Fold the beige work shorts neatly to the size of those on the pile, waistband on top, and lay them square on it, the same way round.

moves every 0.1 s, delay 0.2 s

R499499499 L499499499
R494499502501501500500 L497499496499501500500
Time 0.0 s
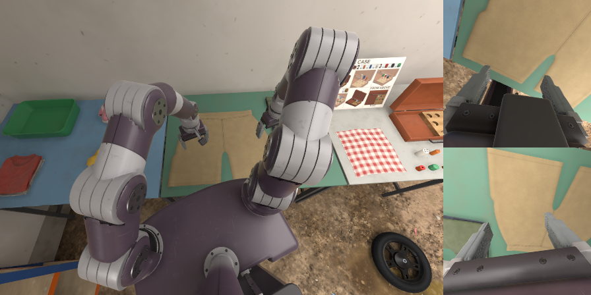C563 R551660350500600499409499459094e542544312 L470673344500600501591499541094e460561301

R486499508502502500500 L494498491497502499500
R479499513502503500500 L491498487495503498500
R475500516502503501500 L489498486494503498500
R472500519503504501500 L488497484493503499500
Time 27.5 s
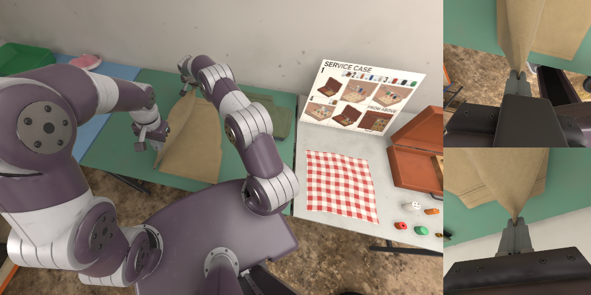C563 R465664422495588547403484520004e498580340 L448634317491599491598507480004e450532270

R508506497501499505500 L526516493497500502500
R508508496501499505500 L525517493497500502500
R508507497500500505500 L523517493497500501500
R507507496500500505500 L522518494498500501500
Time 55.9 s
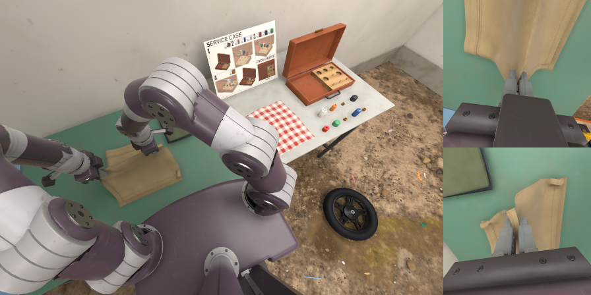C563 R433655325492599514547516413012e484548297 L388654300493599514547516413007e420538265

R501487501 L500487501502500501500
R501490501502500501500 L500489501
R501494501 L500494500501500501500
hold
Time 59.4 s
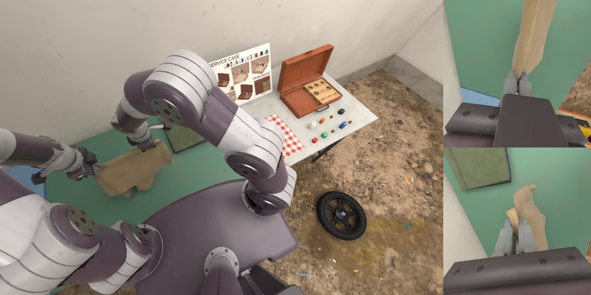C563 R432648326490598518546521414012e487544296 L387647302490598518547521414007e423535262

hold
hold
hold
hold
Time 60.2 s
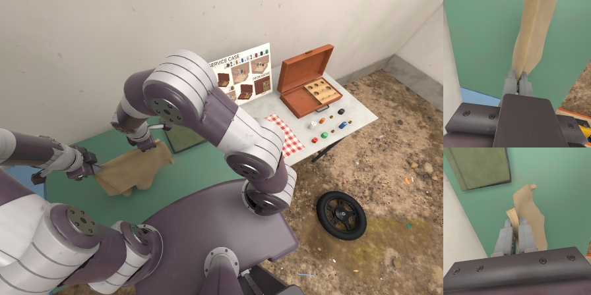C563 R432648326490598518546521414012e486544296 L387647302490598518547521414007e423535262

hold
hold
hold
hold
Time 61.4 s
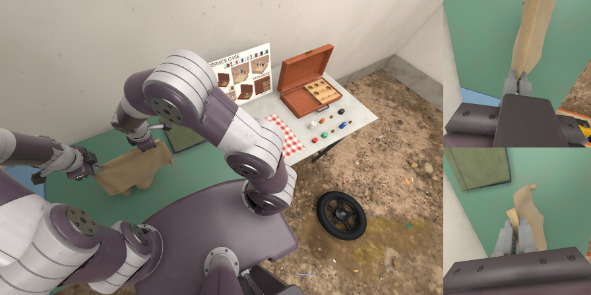C563 R432648326490598518546521414012e487544296 L387647302490598518547521414007e423535262

hold
hold
hold
hold
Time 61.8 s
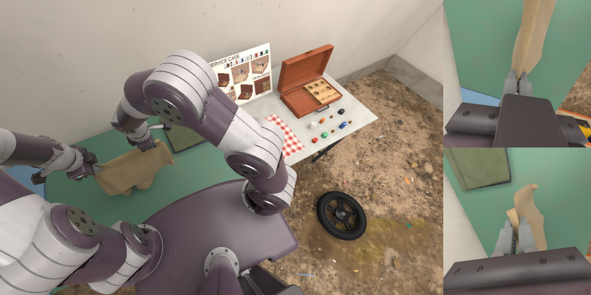C563 R432648326490598518546521414012e487544296 L387647302490598518547521414007e423535262

hold
hold
R502499500 L502498500
R504498504501500500500 L504498504501500500500
R506497509502500501500 L506497508502500501500
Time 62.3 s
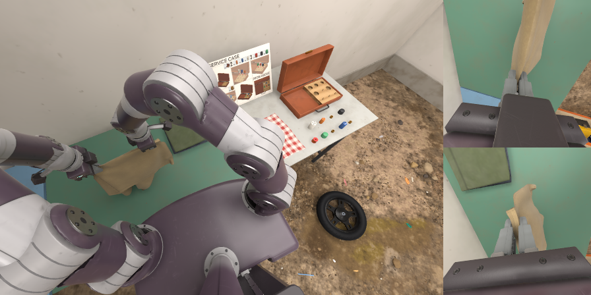C563 R432648326490598518546521414012e487544296 L387647302490598518547521414007e423535262

R508497512503500501500 L508496511503500502500
R509496513503500501500 L509495513503500502500
R509496514503500502500 L509495514503500501500
R509496514504500502500 L508495515504501501500
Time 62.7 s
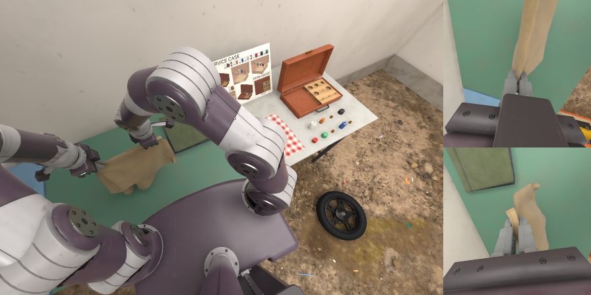C563 R435647331488597522546525415012e489543297 L389646306488597522546525415007e425535263

R509496515504500501500 L509496515504501502500
R510495517504500501500 L510496516504500502500
R511495518504500502500 L510495518504500502500
R511496519504501502500 L510495519504500502500
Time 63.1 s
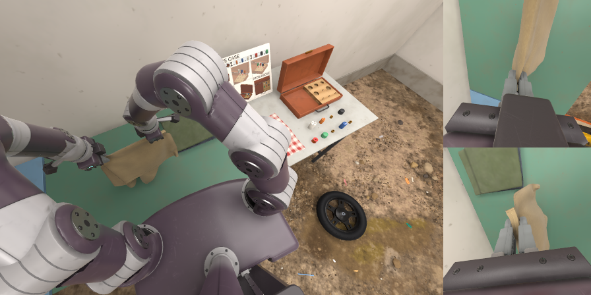C563 R438646337486596526546529416012e491542299 L392645313486596526545529416007e427535264

R511496520505501502500 L511495519505500502500
R511496520505500502500 L511495520505500502500
R512497520505500502500 L511496521505500503500
R512498521505500502500 L511497522505500503500
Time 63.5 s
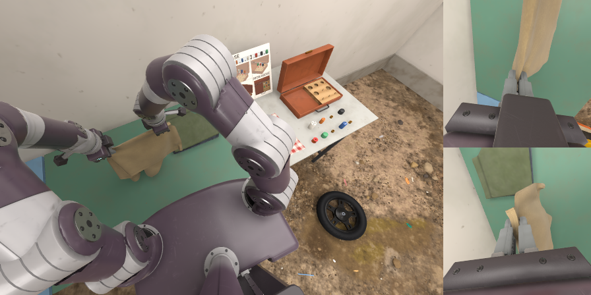C563 R442645347483593533544537418012e494542301 L397644322483593532544537418007e429535267

R512498522504500501500 L512498522504500502500
R512498523503500501500 L512498522504500502500
R512498523504500502500 L512498522503500502500
R513498523504501502500 L512498523503500502500
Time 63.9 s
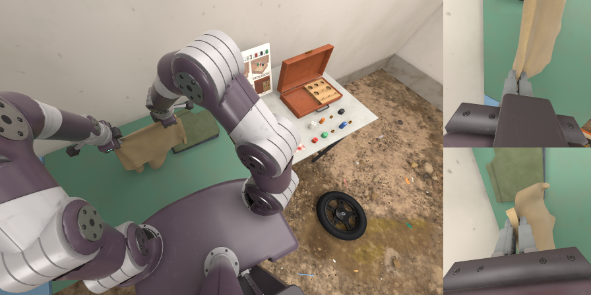C563 R446644356480591537543542420012e497542305 L401643331480591537543542420007e431537271

R513498524504500501500 L512498523504500502500
R513498524504500501500 L511498524504500502500
R513498525503501501500 L511498524504500502500
R513498525503500501500 L511498524504500502500
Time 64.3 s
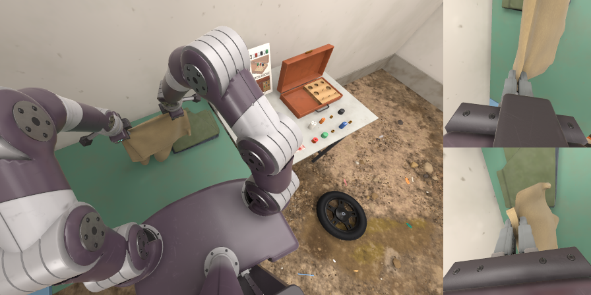C563 R451644368478588542542548423012e500543309 L406643344478588542541547422007e434541274

R512498524504500502500 L511498524504500502500
R512498525504500502500 L511498524504500502500
R512498525504500501500 L510498524504500502500
R511498524504500501500 L508498523503500502500
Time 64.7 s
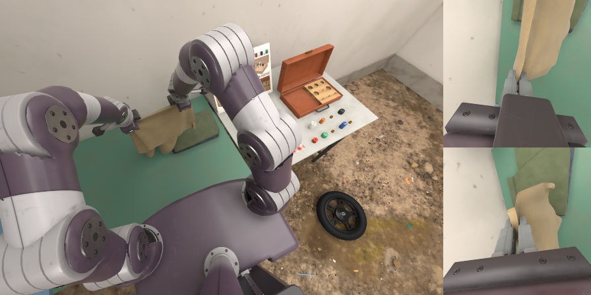C563 R456644379475585546541552425012e502545314 L411643355476585546540552425007e437547278

R509498524504501502500 L508498523503500502500
R509498524503501502500 L507498523504500502500
R508498523503500501500 L506499523504500502500
R507498523504500501495 L505498523504500502500
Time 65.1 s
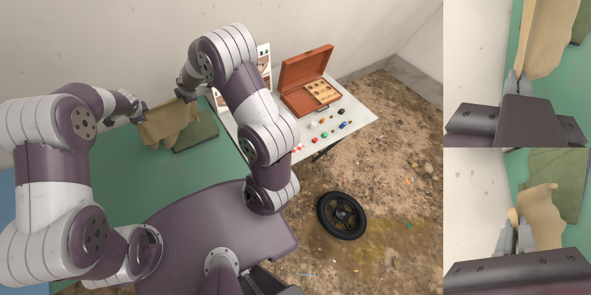C563 R460645389473583550539556427012e504547320 L415643364474583549539556427007e439552283

R506498522504500501500 L504498521504500502500
R505499521503500501500 L503498520504500502500
R503498521503500502500 L502499521503500502500
R502499522504500502490 L501500522503499502500
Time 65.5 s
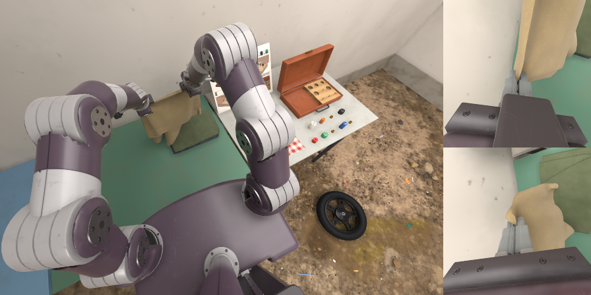C563 R462645399472580553538560430005e504550325 L417643375472580554537560430007e441557288

R501499522504500502500 L500500521504499502500
R501499521503501501500 L499500520504500502500
R500499520503501501500 L498500519503500502500
R499499520504500502500 L497500518503500502500
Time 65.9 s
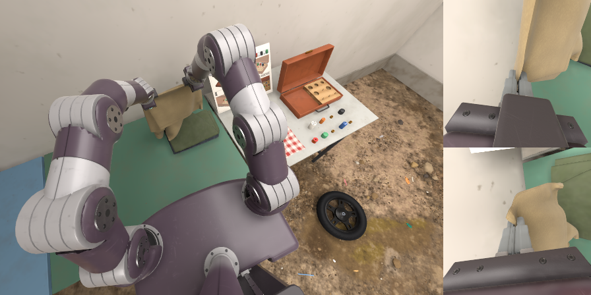C563 R462645409470576557537564433004e504554330 L418644384470577557536564433007e441563294

R499498520504500502500 L497500517503500502500
R499498518503500501500 L497500517503500501500
R498499517503500501500 L497499516503500501500
R498499516502500501500 L496500514503500502500
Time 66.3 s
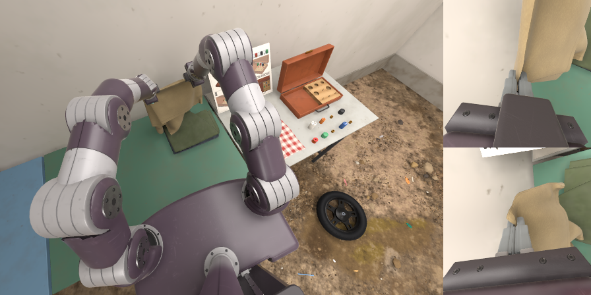C563 R462646418468573561535569436004e504558335 L417645394468574560535568435007e441568299

R498498514502500501500 L496500512503500502500
R498498512501499501500 L497499510
R499498507e501509505 L498499505
Re501507501
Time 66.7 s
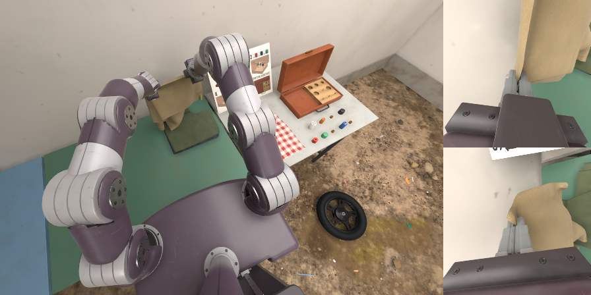C563 R461647424467570563534571438004e503562338 L416646400467571562534570437007e441572303

R501496499500500500500
hold
L499498498501500500500
hold
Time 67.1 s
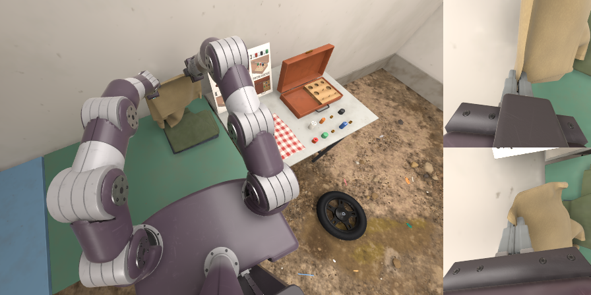C563 R460647425466571562534570438004e504563338 L416646401467571562534570437007e441573303

hold
hold
hold
hold
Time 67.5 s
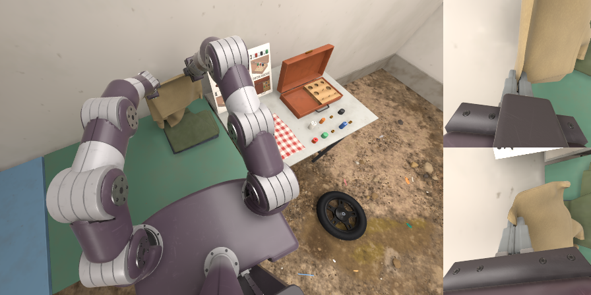C563 R460647425467571562534570437004e504563338 L415646401467571562534570438007e441573303

hold
hold
hold
hold
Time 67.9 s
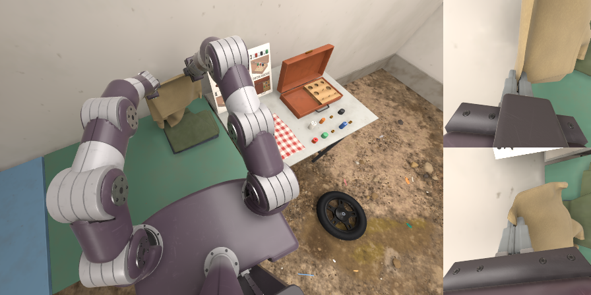C563 R460647425467571562534570437004e504563338 L415646401467571562534570438007e441573303

hold
hold
hold
hold
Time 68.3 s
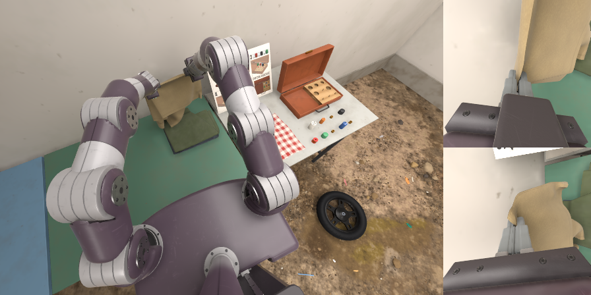C563 R460647425467571562534570437004e504563338 L415646401467571562534570438007e441573303

hold
hold
hold
hold
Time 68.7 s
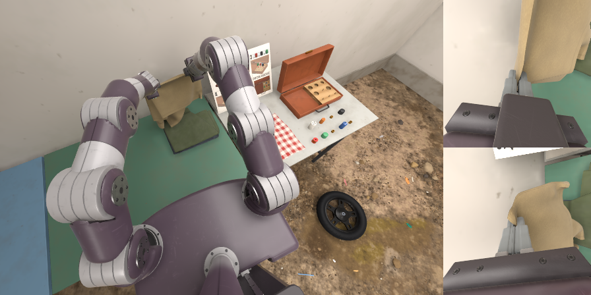C563 R460647425467571562534570437004e504563338 L415646401467571562534570438007e441573303

hold
hold
hold
hold
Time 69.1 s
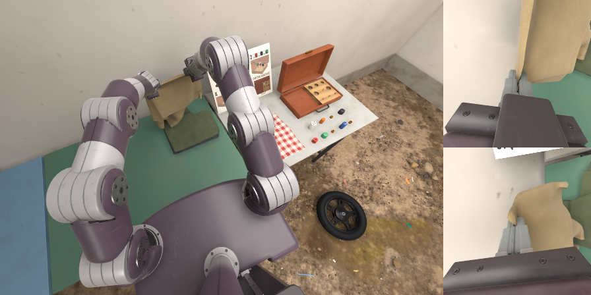C563 R460647425467571562534570437004e504563338 L415646401467571562534570438007e441573303

hold
R500495495 L498494495501500501500
R498491491502501501500 L496490492
R497489489 L495488489501500501500
R496489488502500501500 L494488488502500501500
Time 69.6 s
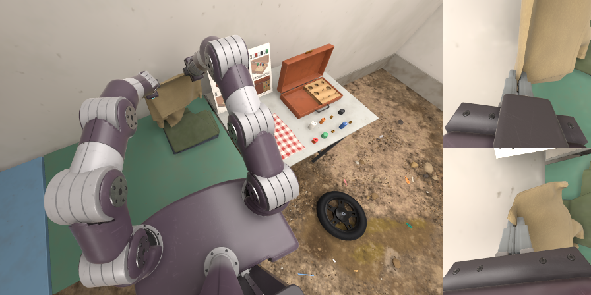C563 R459645424467571562533571438004e503562337 L415644399467570563533571438007e440572301

R496490487502499501500 L494489488
R497490486502499501500 L494489488502499501500
R498491485502500501500 L495489487
R497489484503500501500 L496488486501500501500
